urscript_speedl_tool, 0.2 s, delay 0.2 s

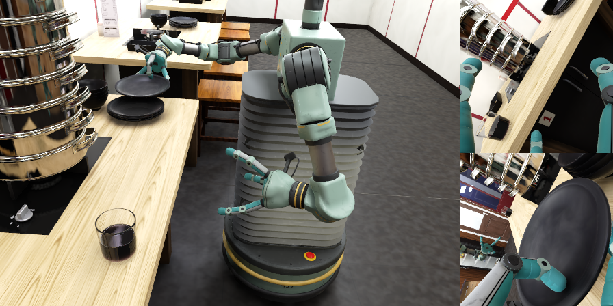R -296 487 1408, -20 28 -94, 6 96 27, 96, tips 0 25 106, 61 39 145, -60 39 146. L 40 515 760, -87 13 48, 49 38 79, 142, tips 0 82 147, 71 -41 147, -71 -41 147. Camera 603, 3 50 87, 100 -5 0

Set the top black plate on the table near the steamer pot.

speedl(in_tool([0.000, 0.000, 0.000, 0.00, 0.00, 0.00]), a=5) # right
rq_move(88) # right
set_thumb([0.000, 0.000, 0.000]) # right
set_index([0.000, 0.000, 0.000]) # right
set_middle([0.000, 0.000, 0.000]) # right
speedl(in_tool([0.000, 0.000, 0.000, 0.00, 0.00, 0.00]), a=5) # left
rq_move(0) # left
set_thumb([0.000, 0.000, 0.000]) # left
set_index([0.000, 0.000, 0.000]) # left
set_middle([0.000, 0.000, 0.000]) # left
